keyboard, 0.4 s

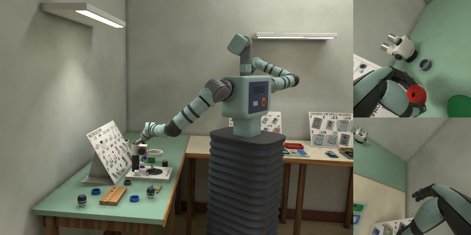R 488 150 2245, 0 100 0, -78 0 62, 81, tips 13 -10 103, 18 89 104, 3 90 105. L -223 566 1865, 0 100 0, 78 0 -62, 30, tips 13 -17 104, 21 -60 105, 5 -60 105. Base. Camera 631, 0 17 98, 100 -2 0

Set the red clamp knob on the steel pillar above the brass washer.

L> a1 r76 s39 e15 x15 thumb 1 -1 0 middle -1 1 0
